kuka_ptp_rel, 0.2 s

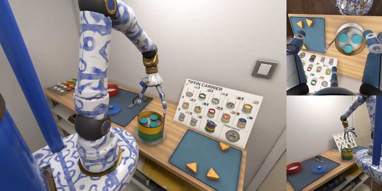R joints -25 10 -5 118 -15 62 -50, 394 56 257, -6 -29 -96, 20 93 -29, 142, tips 0 -82 146, 71 41 146, -71 41 146. Torso joints 580. Base. Camera -42 -384 648, 55 68 -50, 78 -63 0

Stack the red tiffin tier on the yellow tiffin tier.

PTP_REL {A1 -0.13, A2 0.01, A3 0.06, A4 -0.01, A5 -0.03, A6 0.06, A7 0.21}
SET_thumb({thumb_x 0.0, thumb_y -4.0, thumb_z -1.9})
SET_index({index_x 0.9, index_y 0.3, index_z -1.0})
SET_middle({middle_x -0.2, middle_y 0.9, middle_z -1.0})
SET_base({forward -0.5, left 2.9, turn_left -0.03})
